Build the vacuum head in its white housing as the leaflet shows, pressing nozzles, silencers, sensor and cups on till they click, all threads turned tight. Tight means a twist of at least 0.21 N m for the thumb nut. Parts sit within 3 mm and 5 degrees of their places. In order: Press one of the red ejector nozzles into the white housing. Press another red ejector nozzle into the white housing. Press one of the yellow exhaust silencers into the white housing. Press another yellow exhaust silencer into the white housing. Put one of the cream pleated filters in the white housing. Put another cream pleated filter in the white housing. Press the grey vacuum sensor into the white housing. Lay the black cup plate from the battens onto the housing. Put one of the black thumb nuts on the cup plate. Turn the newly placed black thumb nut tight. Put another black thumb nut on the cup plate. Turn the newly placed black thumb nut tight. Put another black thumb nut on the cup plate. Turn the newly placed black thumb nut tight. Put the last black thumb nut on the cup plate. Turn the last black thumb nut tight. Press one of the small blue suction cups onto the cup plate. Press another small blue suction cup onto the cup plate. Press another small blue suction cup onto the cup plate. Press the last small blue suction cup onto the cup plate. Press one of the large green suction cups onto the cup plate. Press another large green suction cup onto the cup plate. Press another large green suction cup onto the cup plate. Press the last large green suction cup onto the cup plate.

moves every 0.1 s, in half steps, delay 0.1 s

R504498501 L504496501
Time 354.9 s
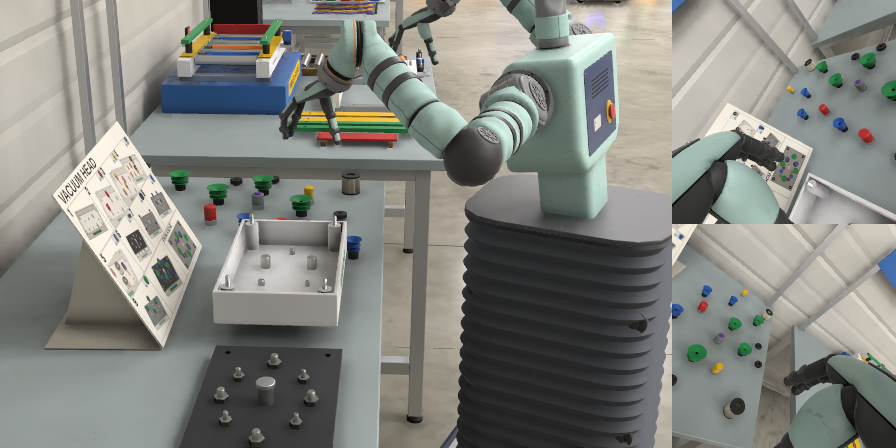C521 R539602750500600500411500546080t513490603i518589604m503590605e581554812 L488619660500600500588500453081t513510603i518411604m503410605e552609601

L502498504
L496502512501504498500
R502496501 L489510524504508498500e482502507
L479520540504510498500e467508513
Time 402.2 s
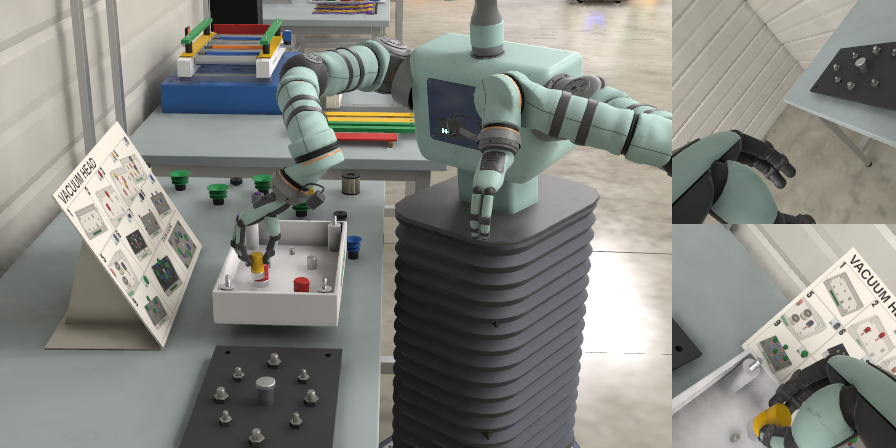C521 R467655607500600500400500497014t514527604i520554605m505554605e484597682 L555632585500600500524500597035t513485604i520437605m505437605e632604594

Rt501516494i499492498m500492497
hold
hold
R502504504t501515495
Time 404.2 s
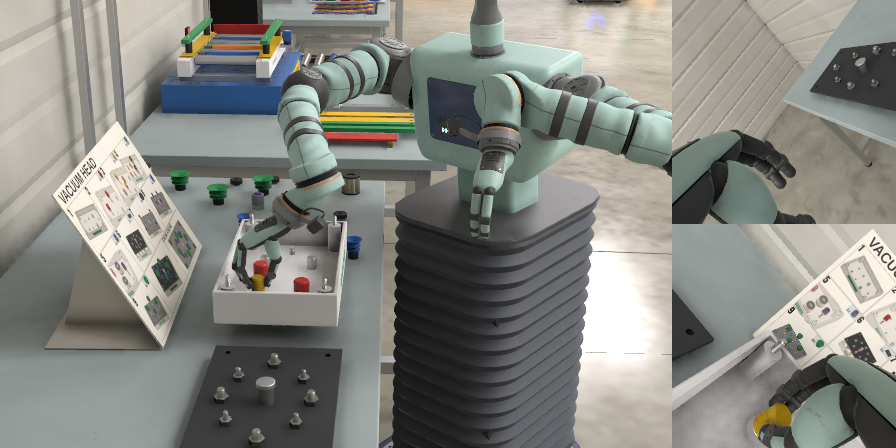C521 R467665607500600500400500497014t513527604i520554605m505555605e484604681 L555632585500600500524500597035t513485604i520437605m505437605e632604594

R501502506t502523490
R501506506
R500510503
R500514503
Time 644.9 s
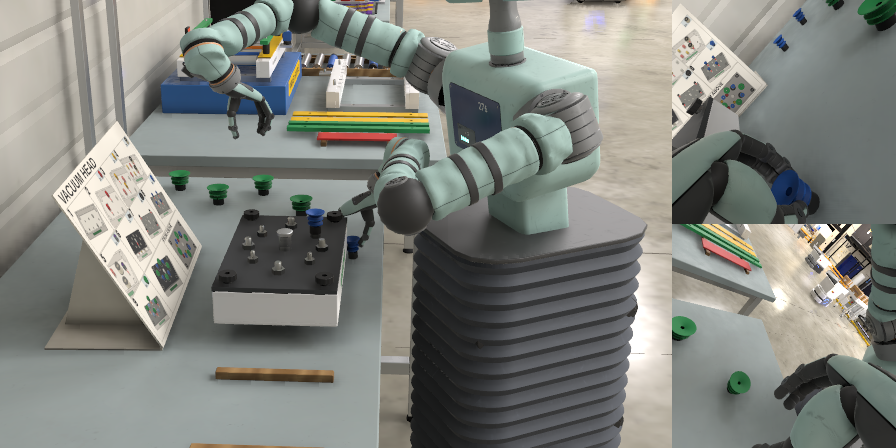C521 R454632714500600500585500553043t513511604i520567605m505567605e480578754 L507679679500600500600500503015t513472602i520444605m505444604e528631605

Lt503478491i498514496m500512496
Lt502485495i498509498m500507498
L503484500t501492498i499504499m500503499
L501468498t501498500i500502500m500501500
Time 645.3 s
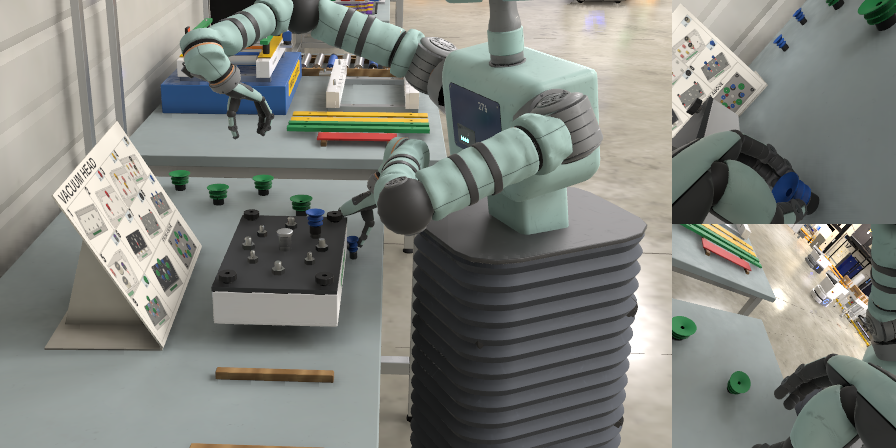C521 R454632714500600500585500553043t513511604i520567605m505567605e480578754 L507678679500600500600500503014t513472603i520445605m505445604e527631605

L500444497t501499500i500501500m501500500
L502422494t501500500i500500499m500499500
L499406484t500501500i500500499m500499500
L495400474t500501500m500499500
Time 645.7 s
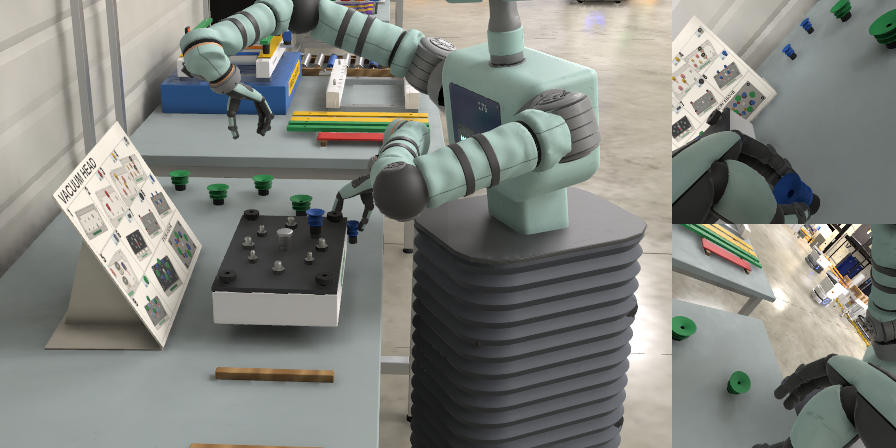C521 R454632714500600500585500553043t513511604i520567605m505567605e480578754 L507665678500600500600500503019t513475604i520444605m505443605e525619604

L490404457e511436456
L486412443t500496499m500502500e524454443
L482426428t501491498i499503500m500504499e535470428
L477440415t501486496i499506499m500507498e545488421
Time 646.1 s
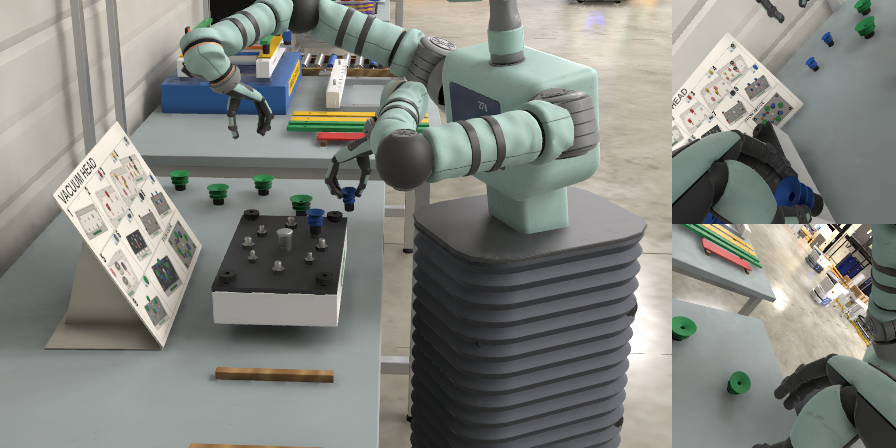C521 R454632714500600500585500553043t513511604i520567605m505567605e480578754 L504645668500600500600500503020t513476604i520444604m505443605e529607592

L474456406e555508421
L473470404t501489497e561520424
L474482399t500492498i500505499m500505498e564530433
R503498500 L472490398500498500500t500495499i500503500m500503499e565536442
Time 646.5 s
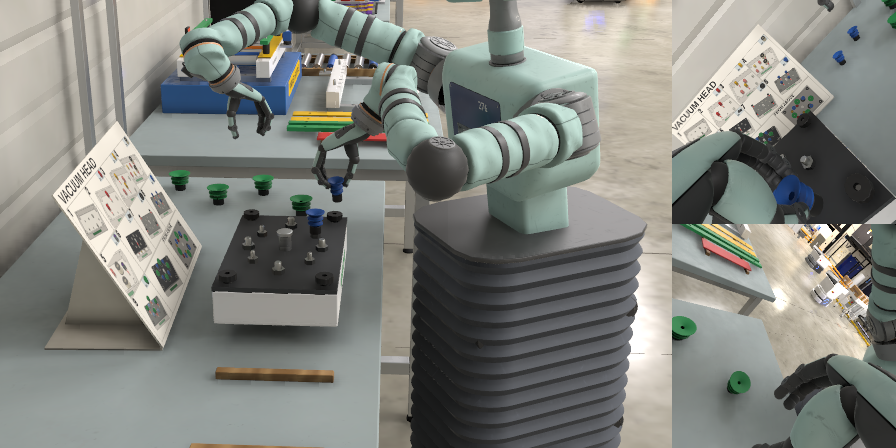C521 R454632714500600500585500553043t513511604i520567605m505567605e480578754 L498637647500600500600500503018t513474604i520444605m506444605e543610575

L471498400t500497500i500502500e565538452
L473506401t500498500i500501500m500501500e562538459
L477510409t500499500i499500500
L478510420i500499500
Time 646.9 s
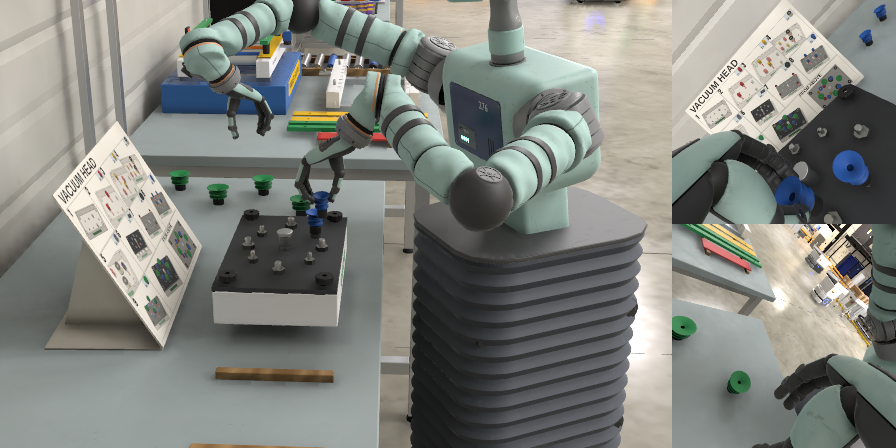C521 R454632713500600500585500553043t513511604i520567605m505567605e480578754 L491638625500600501600500504019t513476604i520444605m506443605e556617566

L484506442t500499500m500501500
L493504467t500499500
L498500486
Lt500499500m500501500
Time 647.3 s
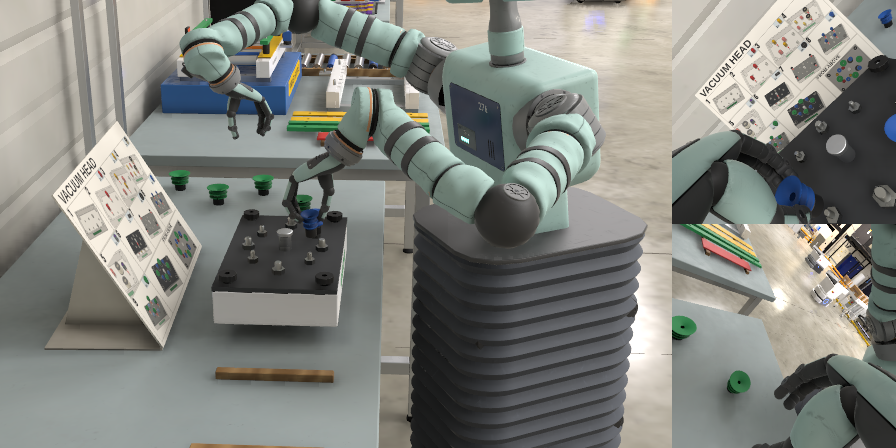C521 R454632713500600500585500553043t513511604i520567605m505567605e480578754 L488640613500600501600500504021t513477605i520443605m506443605e561620564

hold
hold
Lt500499499m500501499
hold
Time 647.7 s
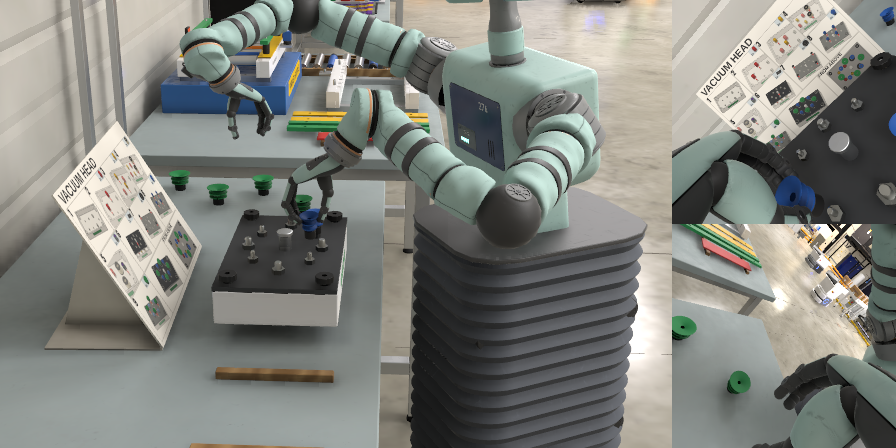C521 R454632713500600500585500553043t513511604i520567605m505567605e480578754 L488640613500600500600500504022t513478605i520443605m506443606e561620564

L502496504
hold
Lt501495499i500501500m500502500
L502498501t501490498i499503499m499504499
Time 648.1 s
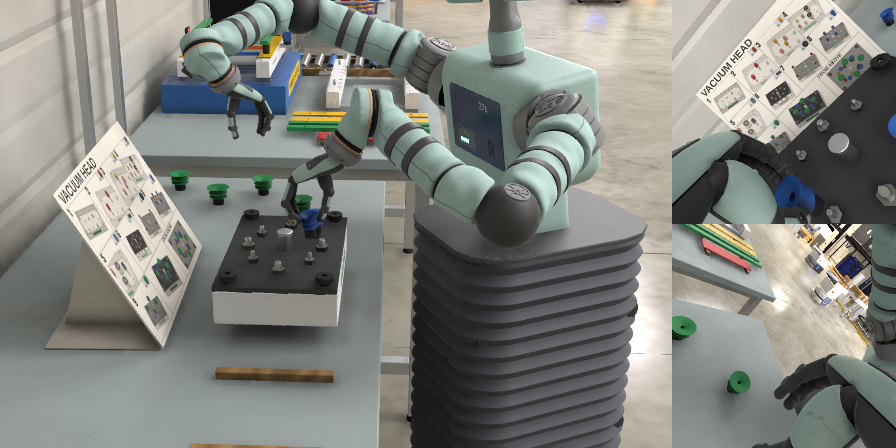C521 R454632713500600500585500553043t513511604i520567605m505567605e480578754 L488639614500600500600500504022t513478604i520443605m506443605e561619564

Lt501489497i499505499m499505498
Lt501492498i499504499
L502502501t501494499m500504499
L502508501t500495499i500503499m500503499
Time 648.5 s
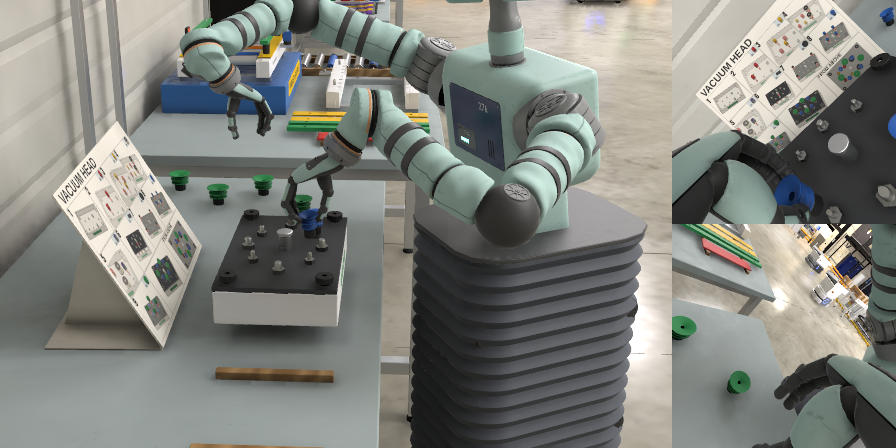C521 R454632713500600500585500553043t513511604i520567605m505567605e480578754 L488640614500600500600500504019t514476604i520444605m505443605e561620564

L501518498t500496499
L501526498t500497499i500501500m500502500
L501522498t500497500m500501500
L503514500t500496499
